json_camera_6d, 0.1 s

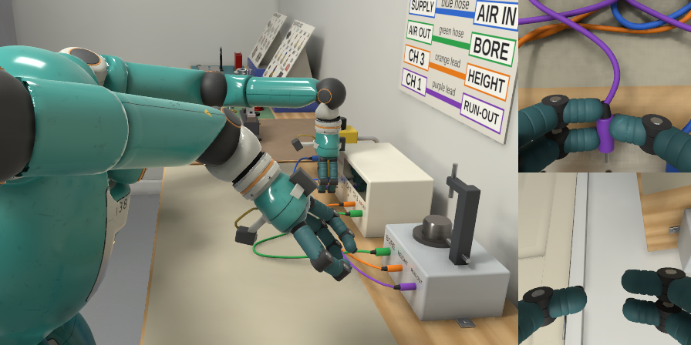R 114 115 680, 72 68 11, 14 -31 94, 23, tips 0 -21 130, 12 19 130, -12 20 131. L 156 43 1287, -2 94 33, -5 -33 94, 4, tips 0 11 128, 12 -9 130, -12 -10 130. Base. Camera 512, 2 -94 -34
{"right": {"position": [0.114, 0.115, 0.680], "rotation": [-0.678, 0.662, 0.319, 0.142, -0.307, 0.941], "gripper": 0.023, "thumb": [0.000, -0.021, 0.130], "index": [0.012, 0.019, 0.130], "middle": [-0.012, 0.020, 0.131]}, "left": {"position": [0.156, 0.043, 1.287], "rotation": [-0.999, -0.002, -0.050, -0.047, -0.329, 0.943], "gripper": 0.004, "thumb": [0.000, 0.011, 0.128], "index": [0.012, -0.009, 0.130], "middle": [-0.012, -0.010, 0.130]}, "base": [0.000, 0.000, 0.000]}

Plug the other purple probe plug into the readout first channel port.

{"right": {"position": [0.114, 0.115, 0.680], "rotation": [-0.678, 0.662, 0.319, 0.142, -0.307, 0.941], "gripper": 0.023, "thumb": [0.000, -0.022, 0.129], "index": [0.012, 0.019, 0.130], "middle": [-0.012, 0.021, 0.131]}, "left": {"position": [0.162, 0.044, 1.289], "rotation": [-0.999, -0.005, -0.049, -0.044, -0.329, 0.943], "gripper": 0.000, "thumb": [0.000, -0.004, 0.117], "index": [0.012, 0.005, 0.122], "middle": [-0.012, 0.005, 0.121]}, "base": [0.000, 0.000, 0.000]}
